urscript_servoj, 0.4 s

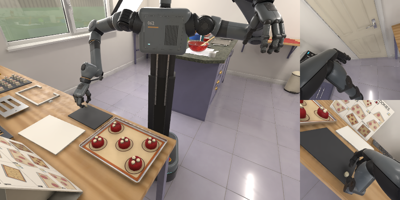R joints -49 69 -6 120 1 -29 73, 332 -442 22, 1 1 -100, 97 -26 0, 15, tips 17 25 108, 26 68 109, 6 44 75, -13 40 66. L joints 1 80 33 137 77 -99 53, 440 357 445, 0 -2 -100, -97 -24 1, 96, tips 17 13 122, 29 -106 123, 6 -107 125, -18 -107 121. Torso joints 801. Base. Camera 1081 56 572, -84 -11 -53, -14 99 2
servoj([-0.8611, 1.2022, -0.1104, 2.1019, 0.0237, -0.5066, 1.2789]) # right
rq_move(216) # right
set_thumb([0.017, 0.025, 0.108]) # right
set_index([0.026, 0.068, 0.109]) # right
set_middle([0.006, 0.044, 0.075]) # right
set_ring([-0.013, 0.040, 0.066]) # right
servoj([0.0186, 1.4021, 0.5764, 2.3964, 1.3432, -1.7350, 0.9253]) # left
rq_move(0) # left
set_thumb([0.017, 0.013, 0.122]) # left
set_index([0.029, -0.106, 0.123]) # left
set_middle([0.006, -0.107, 0.125]) # left
set_ring([-0.018, -0.107, 0.121]) # left
set_torso([0.801])
set_base([0.000, 0.000, 0.0000])

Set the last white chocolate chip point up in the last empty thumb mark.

servoj([-0.8498, 1.2005, -0.1193, 2.0941, 0.0245, -0.5059, 1.2765]) # right
rq_move(225) # right
set_thumb([0.017, 0.028, 0.108]) # right
set_index([0.025, 0.065, 0.109]) # right
set_middle([0.006, 0.044, 0.074]) # right
set_base([0.000, 0.000, 0.0001])
